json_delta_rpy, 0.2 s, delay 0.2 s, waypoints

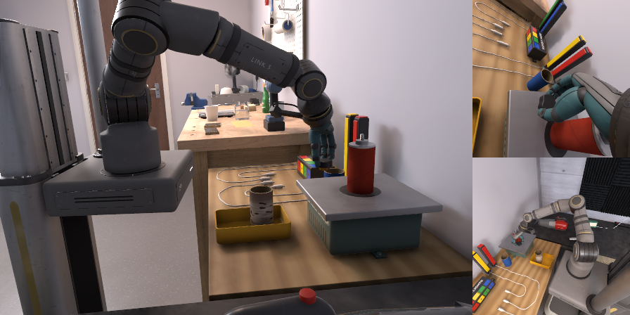R 505 -1 161, 0 0 -100, 59 81 0, 29, tips 13 19 104, 17 60 105, 3 62 105. Base. Camera 334 -767 365, -4 97 -24, 100 2 -5

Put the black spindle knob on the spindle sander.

{"arm": {"position": {"x": 11.4, "y": -9.7, "z": 64.8}, "rotation": {"roll": 0.0, "pitch": 0.0, "yaw": 5.5}, "grip": 0.18, "thumb": {"thumb_x": 1.0, "thumb_y": 15.8, "thumb_z": -4.1}, "index": {"index_x": -0.4, "index_y": -9.6, "index_z": -2.0}, "middle": {"middle_x": 0.4, "middle_y": -6.6, "middle_z": -1.9}}, "base": {"forward": 0.1, "left": -0.1, "turn_left": 0.0}}
